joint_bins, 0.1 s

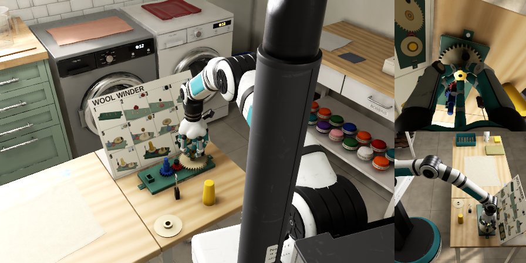R joints -4 68 61 0 51 -153, 741 49 67, 0 0 -100, -92 39 0, 24, tips 0 -19 148, 17 -6 148, 12 17 147, -11 17 147, -19 -6 147. Torso joints 759. Base. Camera -313 341 960, 77 -23 -59, -28 -96 0

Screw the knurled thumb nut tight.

128 128 128 128 128 168 11 128 132 126 123 130 125 125 124 125 131 124 125 133 129 125 128 128 128 128
